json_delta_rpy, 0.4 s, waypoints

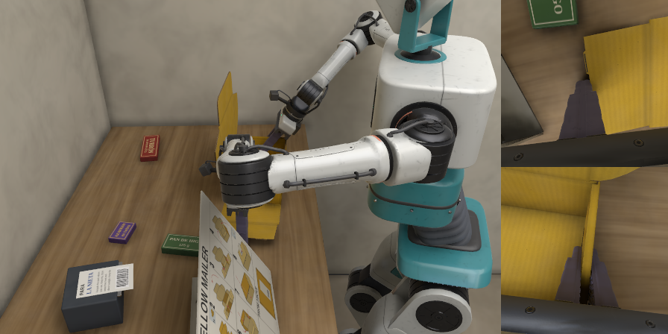R 494 -254 27, 57 11 -82, 18 -98 0, 9. L 418 157 19, -1 6 -100, 18 -98 -6, 0. Base. Camera 110 992 804, 27 -80 -54, -95 -30 -3

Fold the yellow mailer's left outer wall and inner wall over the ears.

{"right": {"position": {"x": -0.8, "y": 2.3, "z": 0.0}, "rotation": {"roll": 0.4, "pitch": 0.2, "yaw": -0.1}, "grip": 0.05}, "left": {"position": {"x": 6.8, "y": -40.8, "z": 71.2}, "rotation": {"roll": -6.2, "pitch": -1.1, "yaw": -0.1}}, "base": {"forward": -0.2, "left": 0.0, "turn_left": 0.0}}
